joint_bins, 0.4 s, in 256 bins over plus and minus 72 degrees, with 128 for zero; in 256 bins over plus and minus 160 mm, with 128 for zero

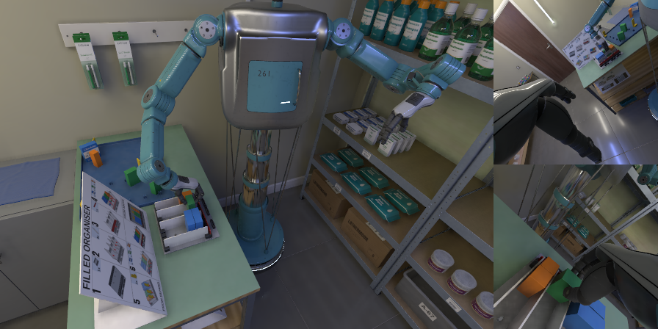R joints 17 40 -25 67 84 -84 -112, 332 -329 102, 1 4 -100, -29 96 4, 21, tips 14 28 124, 21 65 125, 4 65 126. L joints 30 58 -9 106 92 -90 -37, 400 329 422, 0 0 -100, -42 91 0, 96, tips 15 12 123, 21 -106 124, 4 -106 125. Torso joints 568. Base. Camera 1044 -264 857, -76 15 -63, 14 99 6

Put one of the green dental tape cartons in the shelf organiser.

129 124 127 120 126 130 123 17 128 128 128 128 128 128 128 128 128 128 128 128 128 128 128 128 255 128 128 128 128 128 128 128 128 128 128 128 128 128
